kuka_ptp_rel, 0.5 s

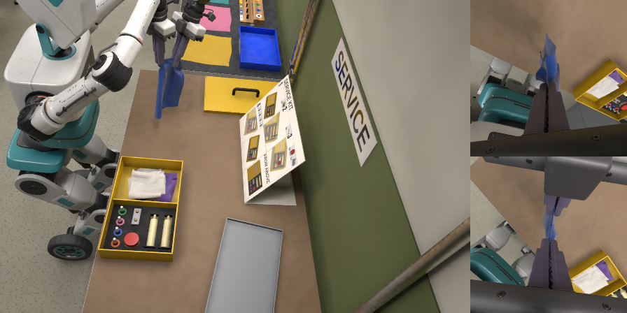R joints 130 1 -85 67 -54 107 -148, 385 41 313, 2 2 -100, 67 -74 0, 2. L joints 132 21 -116 67 -26 101 86, 433 83 274, -31 -29 -91, 67 -75 1, 2. Torso joints 238. Base. Camera 494 -1046 1131, 13 63 -77, 99 -4 13

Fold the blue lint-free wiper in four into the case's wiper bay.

R: PTP_REL {A1 1.28, A2 3.44, A3 0.63, A4 5.50, A5 -1.30, A6 -4.67, A7 1.64}
R: GRIP(0.3)
L: PTP_REL {A1 5.98, A2 -3.17, A3 -0.98, A4 0.45, A5 -5.68, A6 0.29, A7 1.36}
L: GRIP(1.3)
SET_torso({t1 0.9})
